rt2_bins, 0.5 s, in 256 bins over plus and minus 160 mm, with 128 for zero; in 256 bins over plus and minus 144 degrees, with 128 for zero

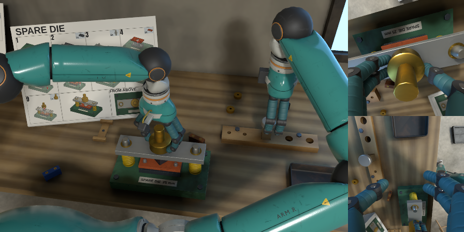R 380 -462 225, 0 0 -100, -98 19 0, 55, tips 0 -37 145, 12 35 146, -12 35 146. L 404 -201 132, 0 0 -100, 45 89 0, 47, tips 0 33 145, 12 -31 147, -12 -31 146. Base. Camera -231 -252 844, 71 1 -70, -1 -100 -3

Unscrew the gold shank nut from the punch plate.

0 128 128 128 128 128 128 143 128 128 128 128 128 128 128 128 128 128 128 128 128 128 126 185 128 142 131 128 118 130 128 117 130 128 128 128
